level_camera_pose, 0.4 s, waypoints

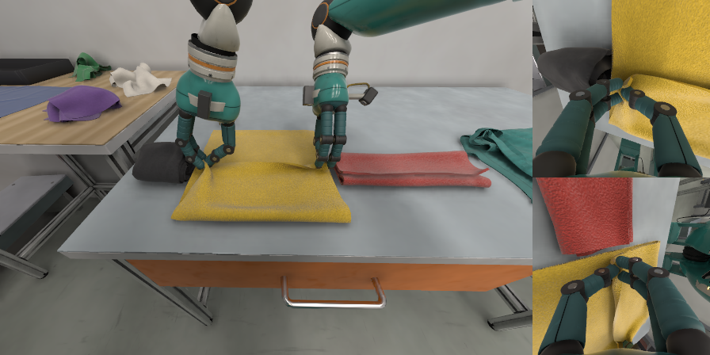R 112 208 271, -1 83 -56, 1 -56 -83, 0, tips 0 -12 144, 12 1 146, -12 1 145. L -115 200 268, -29 96 -1, 96 29 2, 0, tips 0 8 145, 12 -6 147, -12 -4 147. Base. Head 0 43. Camera 400, 0 68 73, 100 0 0
R528552318499583444501444417000t500500500i500500500m500500500 L471550317471596499596529502000t500500500i500500500m500500500 B500500500 E500500

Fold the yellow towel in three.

R528552318499584446501446416000t500524486i500480488m500483490 L471550318472596500596528502000t500473483i500523488m500522488 B500501500 E500499
